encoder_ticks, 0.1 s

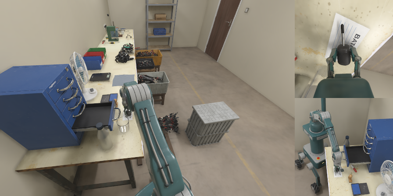R joints 13 53 75 1 51 -9, 625 -138 21, 1 1 -100, -9 -100 -1, 33. Camera 12 105 713, 63 -44 -64, -57 -82 0
2197,2653,2906,2056,2625,1951,33

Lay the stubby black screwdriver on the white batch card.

2197,2658,2905,2056,2620,1951,24
